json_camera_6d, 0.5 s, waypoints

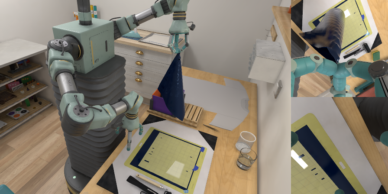R -86 209 1018, -13 80 58, -5 -59 80, 125, tips 0 -71 147, 61 35 147, -61 35 146. L 158 -213 949, 3 93 36, 89 14 -43, 0, tips 0 -2 132, 10 -6 129, -9 -5 133. Base. Camera 1616, 5 -83 -56
{"right": {"position": [-0.086, 0.209, 1.018], "rotation": [-0.991, -0.077, -0.113, -0.045, -0.593, 0.804], "gripper": 0.125, "thumb": [0.000, -0.071, 0.147], "index": [0.061, 0.035, 0.147], "middle": [-0.061, 0.035, 0.146]}, "left": {"position": [0.158, -0.213, 0.949], "rotation": [0.450, -0.328, 0.831, 0.893, 0.138, -0.429], "gripper": 0.000, "thumb": [0.000, -0.002, 0.132], "index": [0.010, -0.006, 0.129], "middle": [-0.009, -0.005, 0.133]}, "base": [0.000, 0.000, 0.000]}

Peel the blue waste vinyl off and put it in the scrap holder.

{"right": {"position": [-0.086, 0.210, 1.018], "rotation": [-0.990, -0.078, -0.113, -0.045, -0.593, 0.804], "gripper": 0.125, "thumb": [0.000, -0.071, 0.147], "index": [0.061, 0.035, 0.147], "middle": [-0.061, 0.035, 0.146]}, "left": {"position": [0.163, -0.291, 1.052], "rotation": [0.443, -0.402, 0.801, 0.896, 0.209, -0.391], "gripper": 0.008, "thumb": [0.000, -0.016, 0.118], "index": [-0.003, 0.002, 0.117], "middle": [0.014, 0.008, 0.112]}, "base": [0.000, 0.000, 0.000]}
